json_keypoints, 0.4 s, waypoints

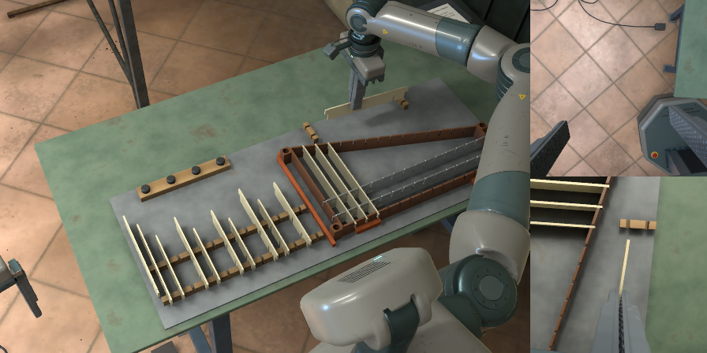R 622 -529 93, 0 0 -100, 96 -28 0, 2. L 505 364 238, 0 0 -100, 0 -100 0, 128. Base. Camera -139 324 1257, 49 -38 -79, -61 -79 0
{"right": {"points": [621.4, -529.0, 213.5, 611.4, -526.1, 93.4, 632.4, -532.3, 93.5]}, "left": {"points": [505.2, 363.9, 358.4, 505.0, 289.8, 238.4, 504.9, 437.8, 238.3]}, "base": [0.0, 0.0, 0.000]}

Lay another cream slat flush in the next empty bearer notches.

{"right": {"points": [580.1, -496.2, 229.1, 573.4, -489.1, 109.1, 586.8, -503.9, 109.1]}, "left": {"points": [505.5, 363.7, 358.3, 505.2, 289.6, 238.4, 505.1, 437.6, 238.3]}}
